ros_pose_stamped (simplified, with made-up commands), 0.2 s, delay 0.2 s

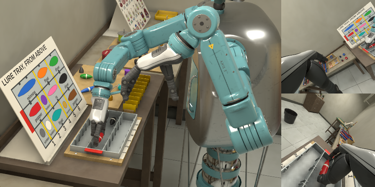R 458 139 45, 1 2 -100, 21 98 2, 36, tips 16 10 125, 16 78 125, 6 44 64. L 309 475 389, 0 0 -100, -100 0 0, 96, tips 15 12 123, 21 -106 124, 4 -106 125. Base. Camera 352 1483 900, -2 -89 -45, -100 -1 5
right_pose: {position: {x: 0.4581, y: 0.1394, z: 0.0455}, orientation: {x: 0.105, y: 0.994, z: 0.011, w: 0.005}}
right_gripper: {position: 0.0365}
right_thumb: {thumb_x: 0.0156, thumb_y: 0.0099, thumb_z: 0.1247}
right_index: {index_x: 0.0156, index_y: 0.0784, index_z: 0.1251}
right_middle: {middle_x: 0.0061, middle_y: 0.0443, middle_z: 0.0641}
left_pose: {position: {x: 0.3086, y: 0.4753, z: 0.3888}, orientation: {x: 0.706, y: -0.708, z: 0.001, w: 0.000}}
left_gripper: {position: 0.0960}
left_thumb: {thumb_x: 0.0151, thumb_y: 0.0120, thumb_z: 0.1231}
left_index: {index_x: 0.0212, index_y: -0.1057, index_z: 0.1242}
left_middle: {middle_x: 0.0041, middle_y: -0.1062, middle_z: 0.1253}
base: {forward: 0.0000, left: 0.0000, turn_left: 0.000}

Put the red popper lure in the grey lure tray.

right_pose: {position: {x: 0.4566, y: 0.1407, z: 0.0197}, orientation: {x: 0.099, y: 0.995, z: 0.009, w: 0.003}}
right_gripper: {position: 0.0212}
right_thumb: {thumb_x: 0.0154, thumb_y: 0.0177, thumb_z: 0.1239}
right_index: {index_x: 0.0161, index_y: 0.0717, index_z: 0.1245}
right_middle: {middle_x: 0.0061, middle_y: 0.0444, middle_z: 0.0641}
left_pose: {position: {x: 0.3087, y: 0.4753, z: 0.3888}, orientation: {x: 0.706, y: -0.708, z: 0.001, w: 0.000}}
base: {forward: 0.0001, left: -0.0002, turn_left: 0.000}
